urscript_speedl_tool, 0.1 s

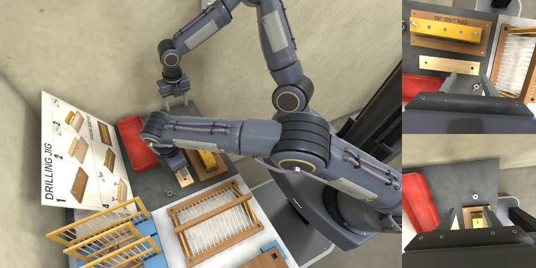R -107 608 637, 0 100 0, 91 0 41, 66. L -79 625 371, 14 98 14, 48 5 -88, 58. Base. Camera 1530, -1 78 62, 100 2 0

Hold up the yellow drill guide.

speedl(in_tool([0.000, 0.000, 0.000, 0.00, 0.00, 0.00]), a=5) # right
rq_move(103) # right
speedl(in_tool([0.131, -0.041, 0.007, 0.49, 0.39, -1.57]), a=5) # left
rq_move(121) # left
set_base([0.000, 0.000, 0.00])
